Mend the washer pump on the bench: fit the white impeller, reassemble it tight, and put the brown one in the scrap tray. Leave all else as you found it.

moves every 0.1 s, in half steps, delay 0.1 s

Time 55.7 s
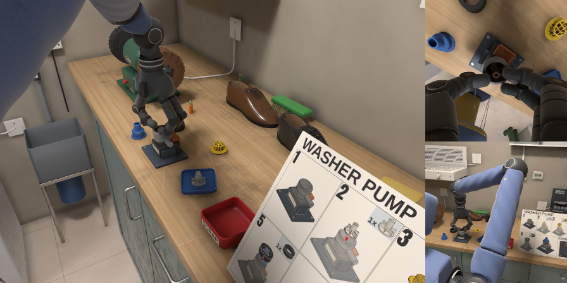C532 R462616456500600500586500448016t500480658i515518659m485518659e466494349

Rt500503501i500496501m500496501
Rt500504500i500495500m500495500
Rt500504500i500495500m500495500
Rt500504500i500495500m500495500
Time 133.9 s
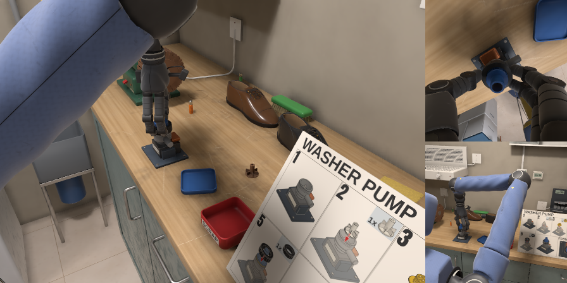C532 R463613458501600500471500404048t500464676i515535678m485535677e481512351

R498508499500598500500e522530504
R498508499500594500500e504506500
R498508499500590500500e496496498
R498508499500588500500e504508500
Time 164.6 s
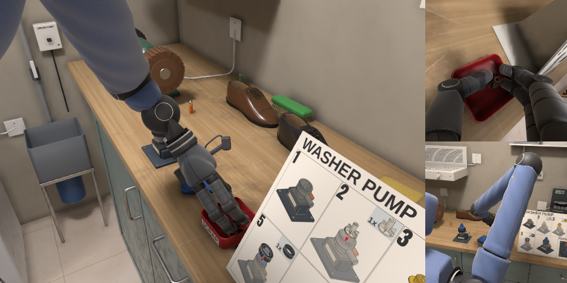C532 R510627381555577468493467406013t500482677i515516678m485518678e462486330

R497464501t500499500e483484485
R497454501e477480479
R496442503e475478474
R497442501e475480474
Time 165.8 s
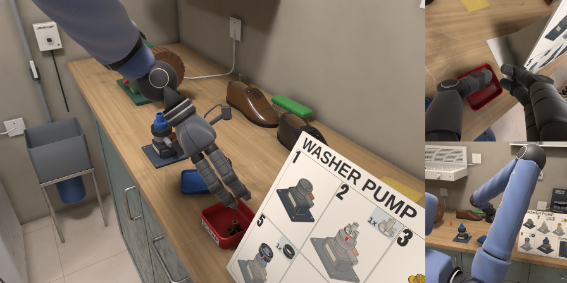C532 R510609381556577469492468406017t500479677i515519678m485519678e452479322

R496462500515516492500t500479500i500522500m500521500
R498452499518522491500i500516500
R497446501521524490500
R497444501521524488500e478486473
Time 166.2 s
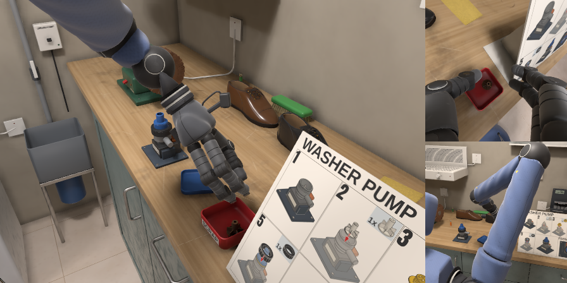C532 R510600381556578471476482405058t500459677i515539678m485539678e449476315

R497444501520524487500t500499500e476486477
R497446501519524489500e482490478
R497458501515518492500e487494480
R498470499510512494500
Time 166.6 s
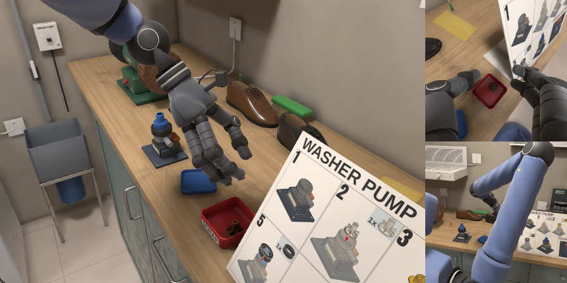C532 R510590381557577473460498409059t500458677i515540678m485540678e444473310

R497484501504508496500
hold
R496496503500500500500
hold
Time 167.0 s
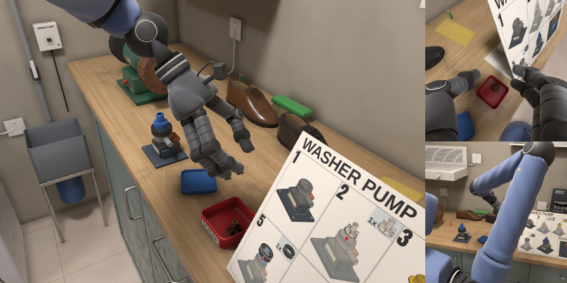C532 R510588381557577472457500410059t500458677i515540678m485540678e443473310

hold
hold
hold
R497498501
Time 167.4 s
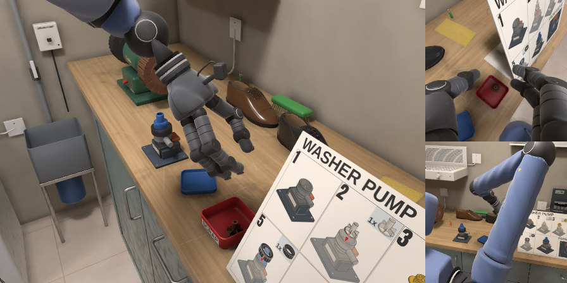C532 R510588381557577473457500410059t500458677i515540678m485540678e443473310

hold
hold
hold
hold
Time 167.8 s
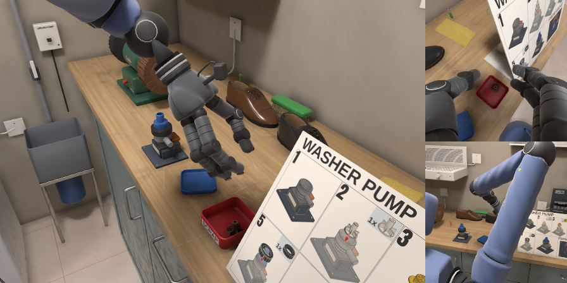C532 R510588381557577473457500410059t500458677i515540678m485540678e443473310

hold
hold
hold
hold
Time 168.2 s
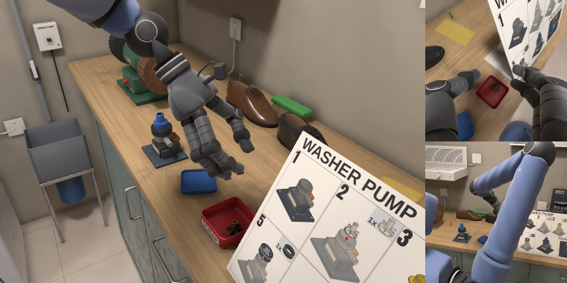C532 R510588381557577473457500410059t500458677i515540678m485540678e443473310

done
